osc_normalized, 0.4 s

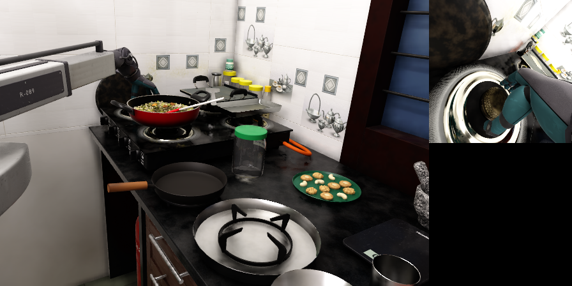R 302 788 950, 2 2 -100, 64 77 3, 86, tips 15 -3 122, 21 97 121, 4 99 123, -13 98 120, -28 97 101. Base. Camera 575 -608 1319, 2 94 -35, 100 0 5

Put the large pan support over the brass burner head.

[0.027, -0.048, 0.144, -0.011, 0.009, 0.000, -0.61, 0.001, 0.040, 0.000, 0.000, -0.043, 0.007, 0.000, -0.038, 0.000, 0.000, -0.037, 0.000, -0.001, -0.009, 0.004, 0.000, 0.000, 0.000]
